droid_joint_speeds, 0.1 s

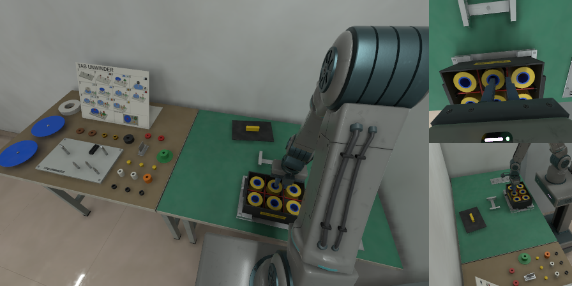R joints -5 24 -11 137 15 19 -15, 397 -28 903, 0 0 -100, -6 -100 0, 22. Torso joints 563. Base. Camera 0 163 1571, 64 11 -76, 17 -99 0

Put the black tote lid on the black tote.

[-0.11, -0.19, -0.12, -0.03, -0.12, 0.22, 0.12, 0.80, 0.000, 0.000, 0.000, 0.00]
